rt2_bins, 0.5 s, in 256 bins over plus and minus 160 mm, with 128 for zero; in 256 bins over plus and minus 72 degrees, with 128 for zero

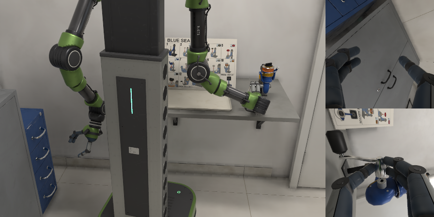R 381 -474 853, 95 16 28, -28 -3 96, 14, tips 0 -16 144, 12 14 146, -12 16 146. L -82 340 629, -23 66 -71, -54 -70 -47, 72, tips 0 45 145, 12 -44 146, -12 -44 146. Base. Camera -1352 -449 1567, 86 23 -45, 26 -97 0

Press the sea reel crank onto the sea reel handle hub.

0 128 126 129 127 128 129 255 128 133 124 128 124 125 128 123 124 128 128 128 128 128 128 108 128 128 128 128 128 128 128 128 128 128 128 128
